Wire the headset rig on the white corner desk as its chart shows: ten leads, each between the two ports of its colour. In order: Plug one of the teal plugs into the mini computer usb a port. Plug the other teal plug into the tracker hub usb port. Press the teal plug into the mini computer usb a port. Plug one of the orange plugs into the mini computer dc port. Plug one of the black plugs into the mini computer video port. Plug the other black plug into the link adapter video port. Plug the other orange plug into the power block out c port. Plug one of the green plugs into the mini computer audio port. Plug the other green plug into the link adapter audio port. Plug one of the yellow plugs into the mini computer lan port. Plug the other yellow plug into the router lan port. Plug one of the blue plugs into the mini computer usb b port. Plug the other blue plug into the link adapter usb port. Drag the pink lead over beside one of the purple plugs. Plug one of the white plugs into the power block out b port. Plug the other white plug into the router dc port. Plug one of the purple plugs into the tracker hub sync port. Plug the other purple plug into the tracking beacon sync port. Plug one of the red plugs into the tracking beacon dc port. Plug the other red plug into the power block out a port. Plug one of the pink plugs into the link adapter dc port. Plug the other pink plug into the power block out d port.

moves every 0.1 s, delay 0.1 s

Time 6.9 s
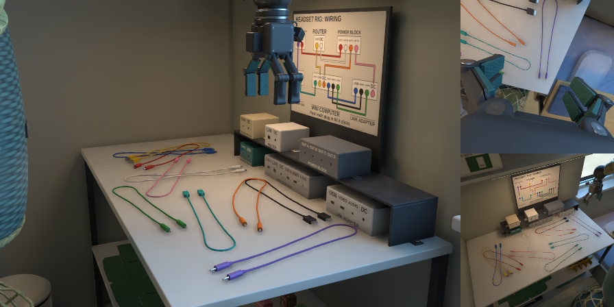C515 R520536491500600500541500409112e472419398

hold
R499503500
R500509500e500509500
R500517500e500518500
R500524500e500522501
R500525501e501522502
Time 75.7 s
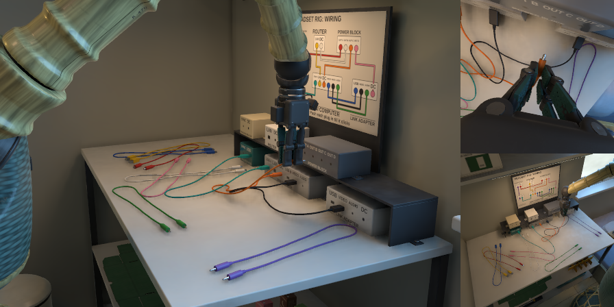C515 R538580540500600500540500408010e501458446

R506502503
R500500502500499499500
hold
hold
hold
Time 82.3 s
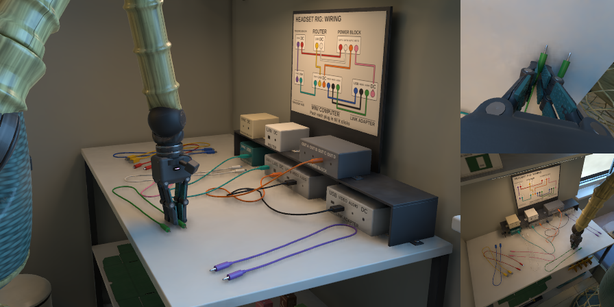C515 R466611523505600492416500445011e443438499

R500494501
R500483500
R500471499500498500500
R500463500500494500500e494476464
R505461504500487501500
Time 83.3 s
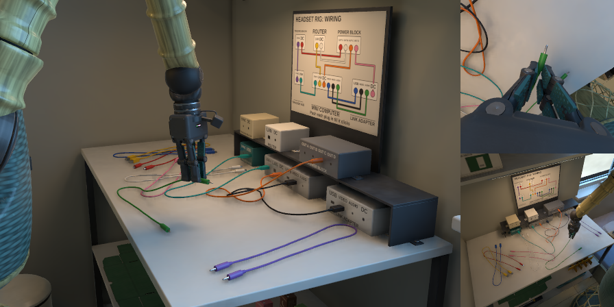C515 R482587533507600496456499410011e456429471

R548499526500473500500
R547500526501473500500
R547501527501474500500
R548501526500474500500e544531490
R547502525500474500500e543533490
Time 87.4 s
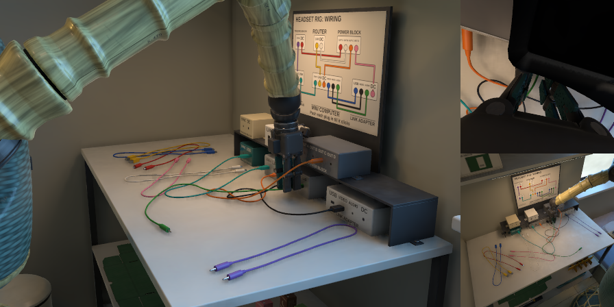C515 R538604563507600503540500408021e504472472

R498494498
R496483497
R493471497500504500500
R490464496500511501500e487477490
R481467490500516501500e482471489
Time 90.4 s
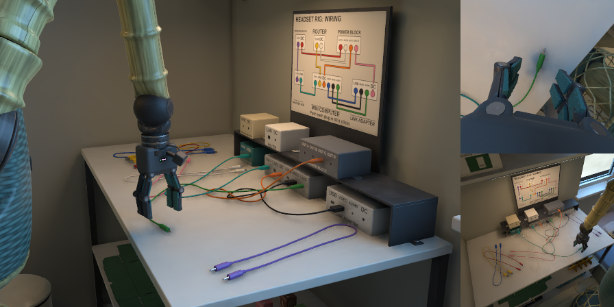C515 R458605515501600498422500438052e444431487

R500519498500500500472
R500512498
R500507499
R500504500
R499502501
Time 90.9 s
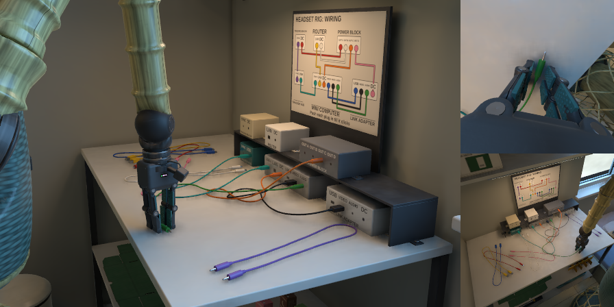C515 R458611515501600499422500438024e447436493

hold
hold
R499502501500500499490
R499502501500501500490
R500502501500501500479
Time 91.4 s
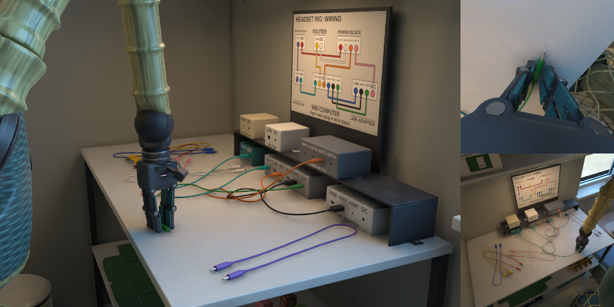C515 R458611515501600499421500438014e447436493

hold
hold
hold
R500495500
R500483500
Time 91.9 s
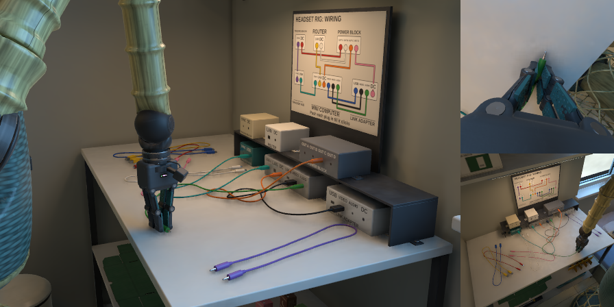C515 R458611515501600498421500438011e446435493

R500471500500498500500e493479468
R500463500500496500500e493475459
R506461499500491500500e497477453
R516461499500485500500e507481446
R530469498500481501500
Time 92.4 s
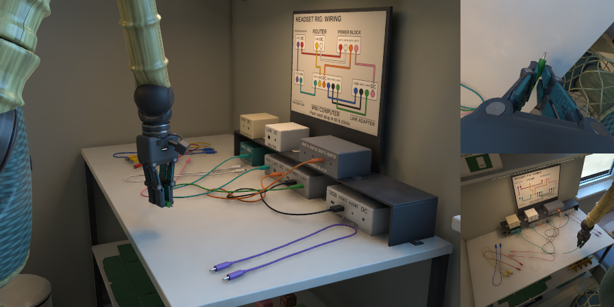C515 R461592515502600499430500428011e445424470

R543482496499480501500
R552493495499481500500
R554498495500482499500
R553499495500482499500e541516471
R554500494500482499500e541519471
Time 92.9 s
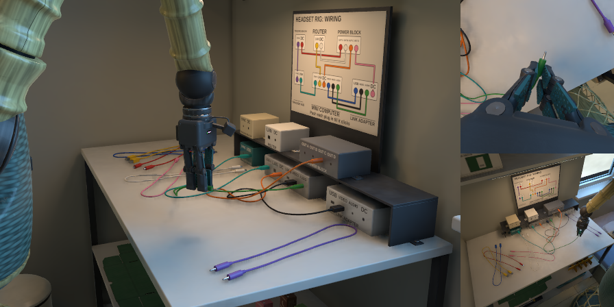C515 R487586513501600500460500408011e466429449

R555501494500483500500e538521472
R554501495499483500500e536523473
R553501496499482499500e534524474
R553501496500482499500
R553501495500482499500
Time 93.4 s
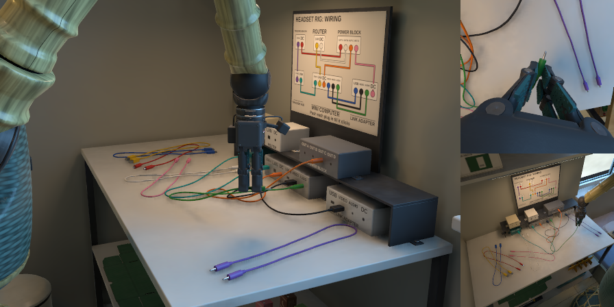C515 R516586510500600500492500400011e487441433

R553501495500482499500
R553503496500482499500e529529479
R553506496500481500500
R546515497500481500500
R532527497500481499500
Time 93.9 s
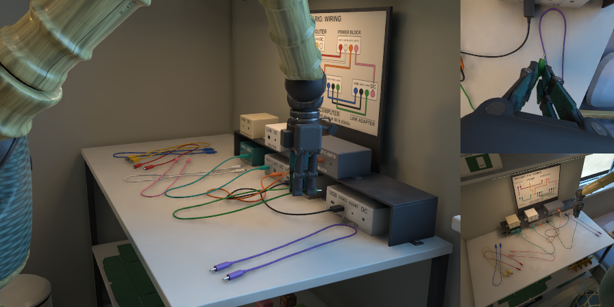C515 R544590508500600500526500403011e502458424

R519533500500485499500
R512532503500491499500e517523508
R511526505
R513517506
R511507507501499500500
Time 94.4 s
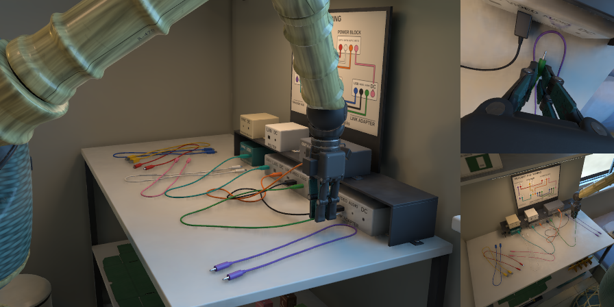C515 R553604509500600499540499408011e511469428

R505502505
hold
hold
hold
R506498503500501499500
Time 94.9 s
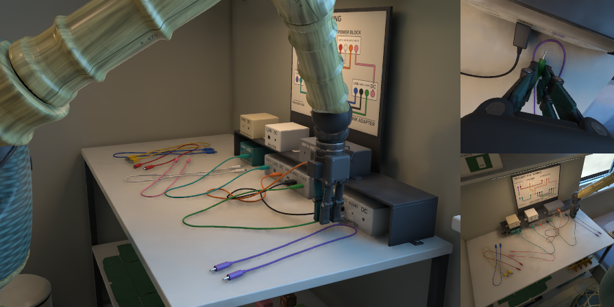C515 R555605511500600500541500409011e512470428

R511497505
R512498505
R510499504
R508499503
R507499503
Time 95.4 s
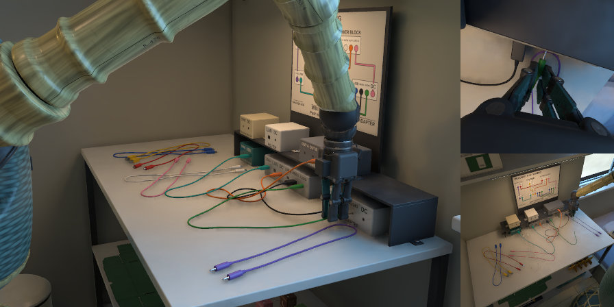C515 R560604513501600500540500408011e513472431

R507499503
R508499504
R508499504e502504501
R508499503
R507499504
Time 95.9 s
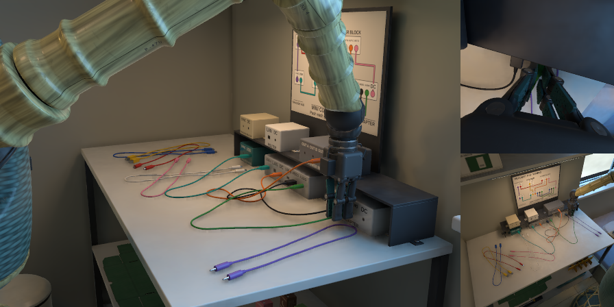C515 R563604514500600500540500408011e514475432

hold
R503499502
hold
hold
R500499501
R498499500
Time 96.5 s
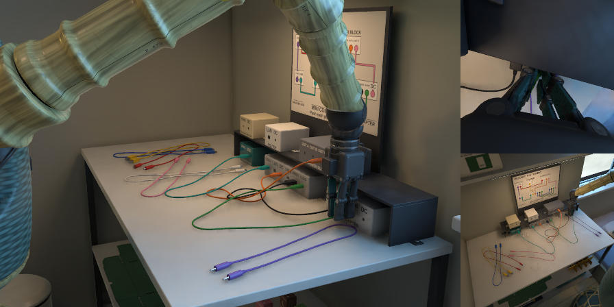C515 R563604514500600500540500408011e514474432

hold
hold
R498498500500499500510
R498498499
R498499499500500500500
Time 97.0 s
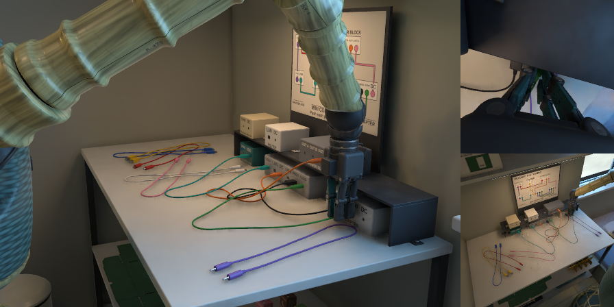C515 R563604514501600500541500409021e513474432

hold
R500498500
R497489499
R494478498
R492467499e490484488
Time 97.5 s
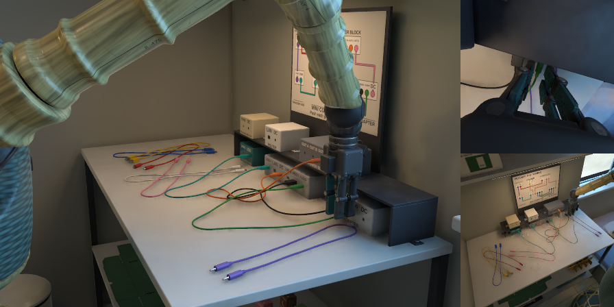C515 R562600513501600500540500408021e512471430

R490463502e488482488
R476468506e485478493
R460476510500500500540e483476498
R451483510500500500540
R450488510499500501540
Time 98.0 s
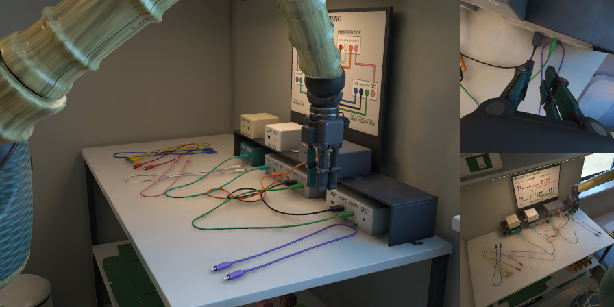C515 R546585516502600501540500409044e503459426

R450491511499500501522
R449492512500500501500e484481506
R448492511e485483505
R449492510e484483508
R453493511
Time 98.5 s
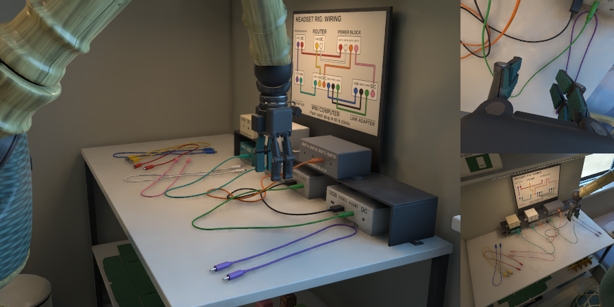C515 R519580521501600500540500409066e493447431

R458493510
R467495508500500502500
R477497505
R489499502
hold
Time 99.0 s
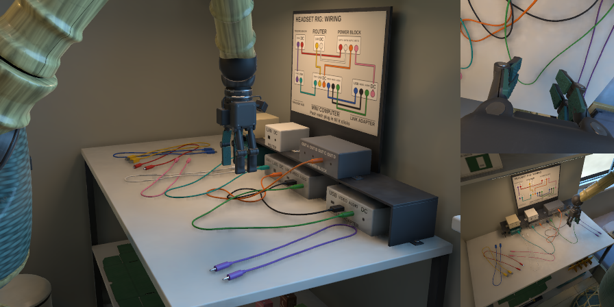C515 R503578524500600500540500409066e487442435

hold
hold
B500500501
B500500508
B500500520
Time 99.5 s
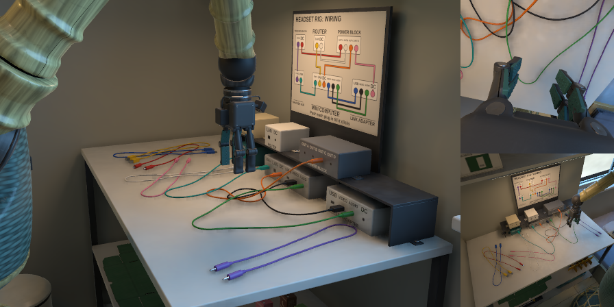C515 R503578525500600500541500409066e488442436

B500500534
R499500502 B500500547
B500500558
B500500567
R499500501 B500500573
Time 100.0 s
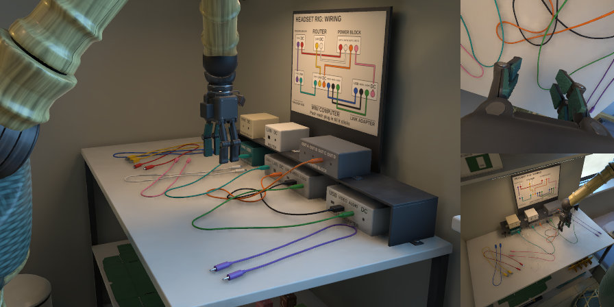C515 R489578552500600500557500418066e490442461

B500500574
B500500574
B500500570
B500500564
B500500554
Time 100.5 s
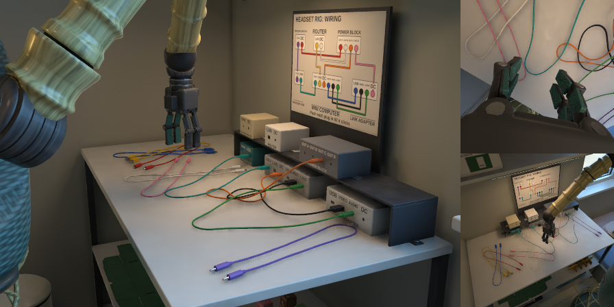C515 R461578584500600500577500436066e486442497

B500500542
R501499499 B500500529
B500500515
R501500499
R501500499
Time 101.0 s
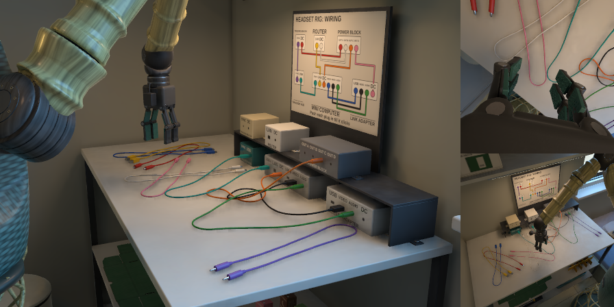C515 R449578594500600500583500444066e482442509

hold
hold
R496502508500490500500
R493504517500479500500
R490507525501469500500e512521520
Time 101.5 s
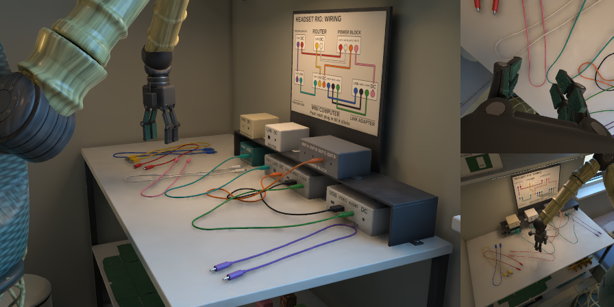C515 R448579597500600500590500457066e484445512

R488508531501462500500e515526523
R486509533501459500500e514530526
R485509535502457500500e513532527
R485509535502456500500e512532527
R484509535502456501500e509533528
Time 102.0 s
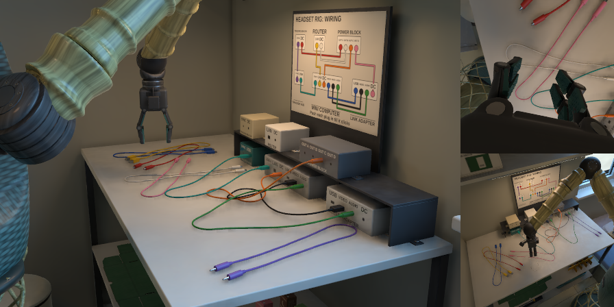C515 R441583615500600501595500532066e491461526

R484510536502456501500e507534527
R485510536502456501500e505534527
R485509535502456501500e503534527
R485509535501456501500e500534527
R485509534501456501500e497534527
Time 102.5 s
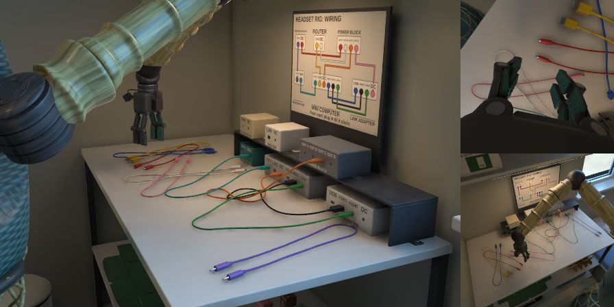C515 R432588634496600501541500591066e493479541

R485509535501456502500e494533527
R485509535501456502500e491533528
R485510535501456502500e488533528
R485510534501456501500e484532528
R486511532500456501500e482531526
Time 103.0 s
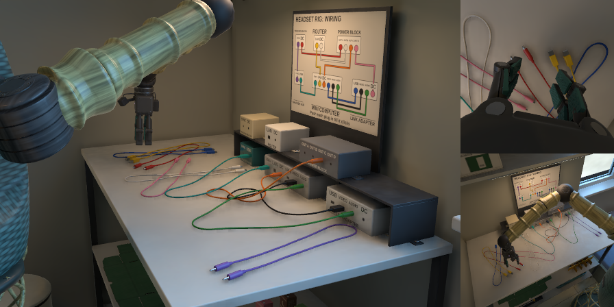C515 R424593653494600497460501592066e486497557

R488512528500459501500e481528524
R490512523500463501500e483525520
R493512515500471501500e488520514
R496511508501480500500e493512508
R498506503501490500500
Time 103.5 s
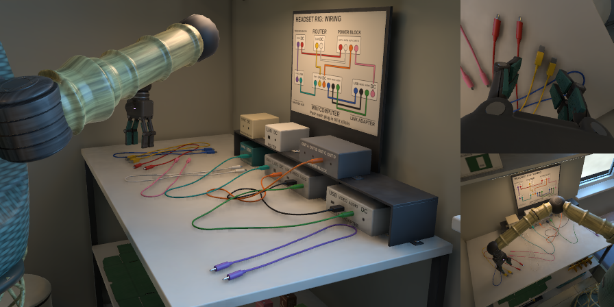C515 R420600663495600492415500553066e478510566

hold
hold
hold
hold
R502511497500502500461
R504521495500505500500
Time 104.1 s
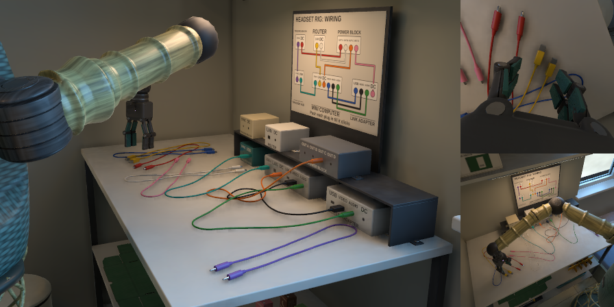C515 R420601663496600493414500551062e479511566

R503524496
R502519499500502500500
R500513500e501510502
R499508500
hold
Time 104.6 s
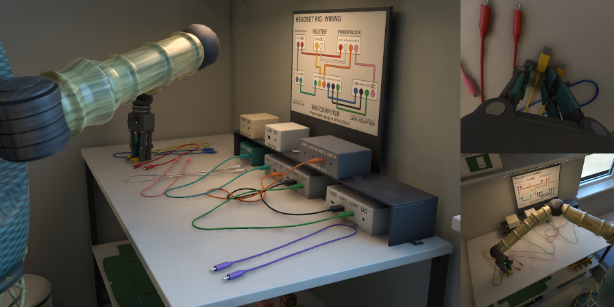C515 R421610662495600493416500555027e480515567

hold
R500504499500500500490
R500504499500500500490
R500504500499500500490
R499504500499500500491
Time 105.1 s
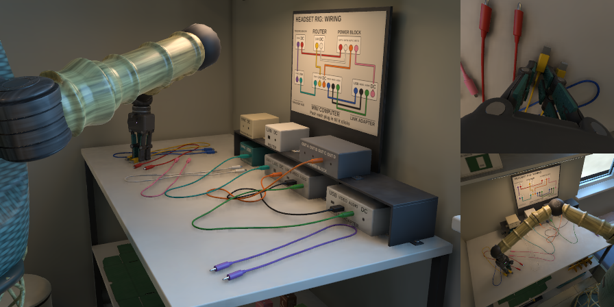C515 R421610662496600493416500555017e480514567

R499504500499499501492
R499504500499500501493
R499502500500500500493
R500491499500500500493
R500478499499502500500
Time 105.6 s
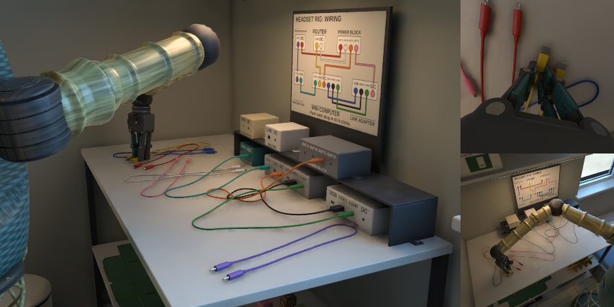C515 R421609662495600493416500555014e480514566

R502465500500506500500e503482493
R504458500500511500500e504478491
R510453499500520500500e506473488
R513449499500528499500e506468485
R515446498500532499500e505466483
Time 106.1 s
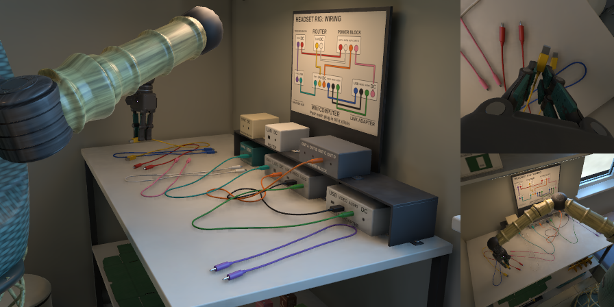C515 R425586662494600495436500577014e482500561

R515446498500533499500e503466483
R517447497500534499500e503466481
R520448495500536499500e503465479
R524452489500540499500e506465475
R528459482500543499500e509465470
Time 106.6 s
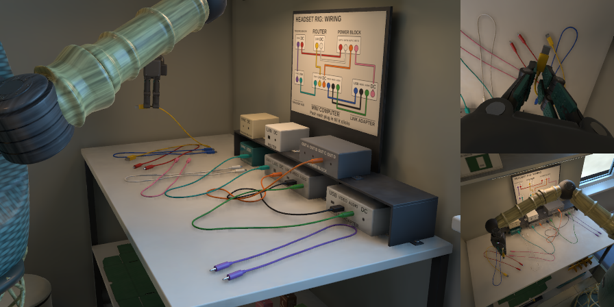C515 R435559659494600500498500600014e485482549

R532471475500544499500e514468465
R535482469499544499500
R537495464499542499500
R537504461499539500500e519480461
R536512460499536500500e520486462
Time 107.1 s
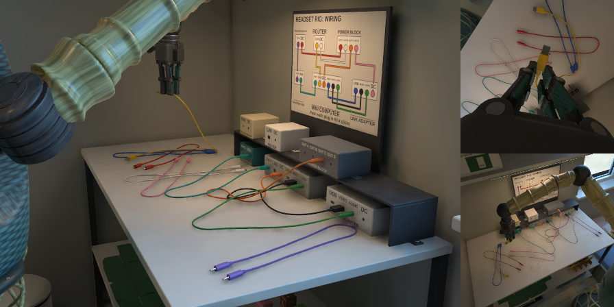C515 R454551642497600504570499572014e494466529

R536516460498535500500e517489465
R535520461498534499500e514490467
R534521463499534499500e513491469
R534523464500534500500
R535526465500535500500
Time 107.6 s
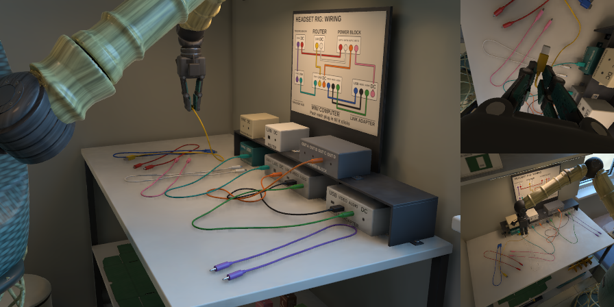C515 R473562621499600505599500515014e503461511

R534528467500536500500e506494477
R533530469500536499500e505496481
R533532470500536499500
R534534472501536499500
R533535473501536499500e498495495
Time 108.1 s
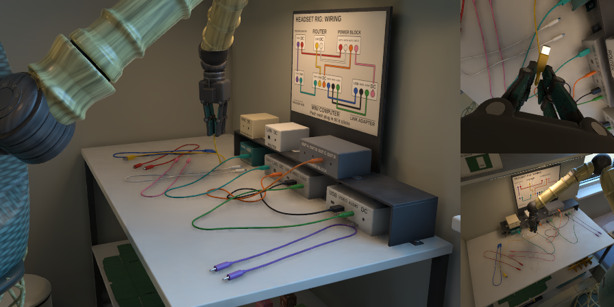C515 R492580605503600505586500449014e505459501

R532535474501536498500e497496500
R530534476501534498500e496497505
R528532479501530498500e495498509
R523530486500521498500e497503512
R518527494500513499500
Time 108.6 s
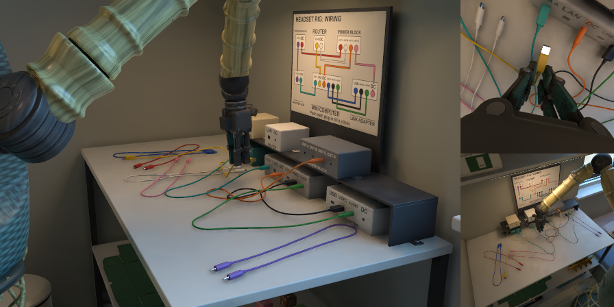C515 R508598594507600504545500411014e504458504

R517520501
R517511505
R510504504
hold
hold
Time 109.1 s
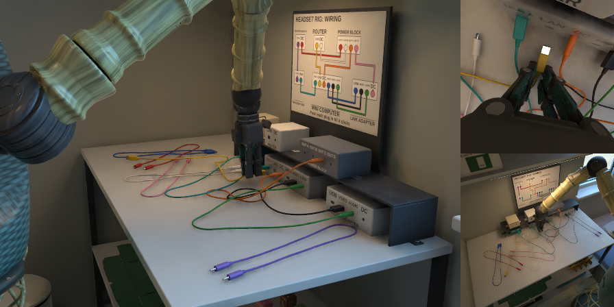C515 R515604595507600503541500409014e506463507

hold
R499500500
hold
hold
hold
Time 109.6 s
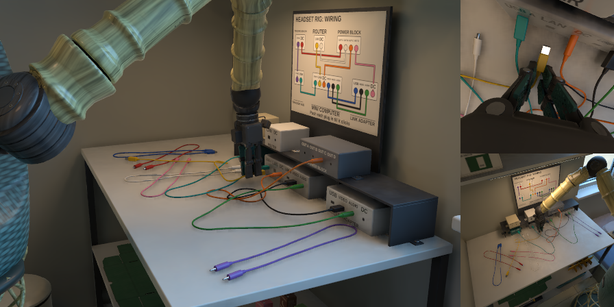C515 R514604595508600504541500409014e506463507

R505499504500501500500
R511500509500502501500
R512500509
R510501506
R508499504
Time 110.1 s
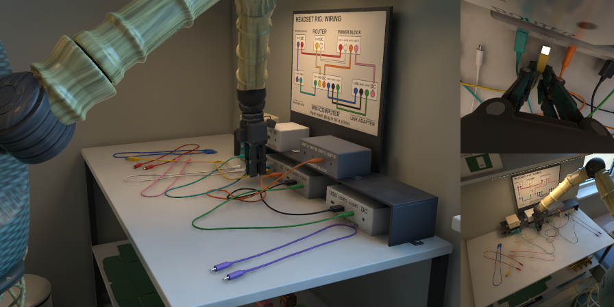C515 R519604598507600503539500408014e508466508

R506498503
R506499503e504504499
R507500504e504505499
R508500504
R508500504
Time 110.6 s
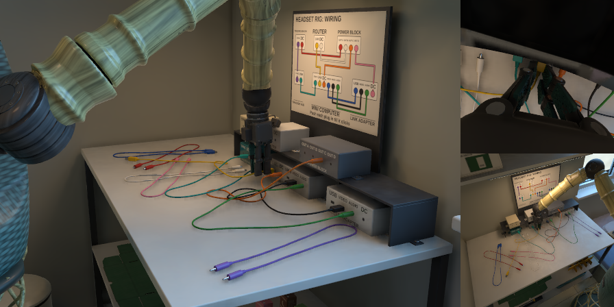C515 R522604600506600503539500408014e510468508

hold
hold
hold
R501500500
R499500499
R498500499
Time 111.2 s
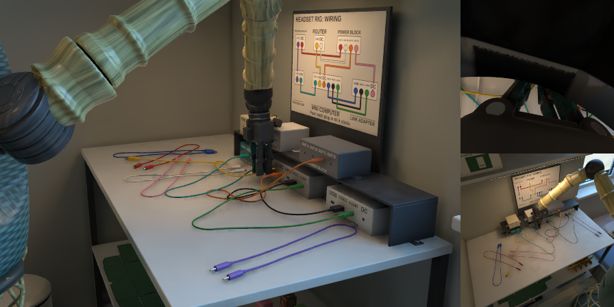C515 R523604600506600503539500408014e509468508

hold
hold
R498499500500500500510
hold
hold
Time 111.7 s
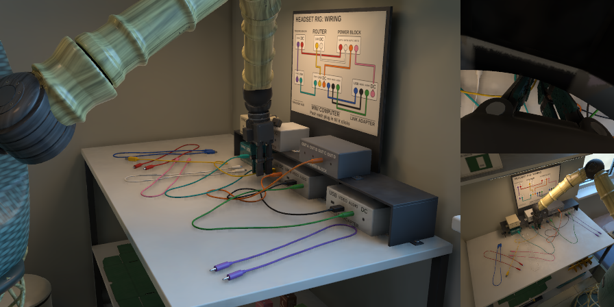C515 R522604600507600504539501408024e509468508

hold
R498494499
R495482498500499500500
R486477503499492501500
R473481513498480502500e503502496
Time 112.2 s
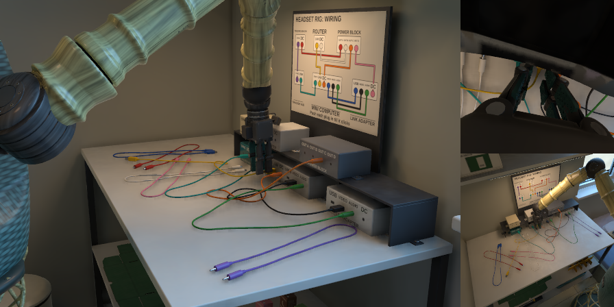C515 R521599600507600504541501409024e508465505

R462491522498472503540
R456497527497469504540
R452499528496468504540e498513524
R450500529496468503533e496515528
R451500529497468503500e492514531
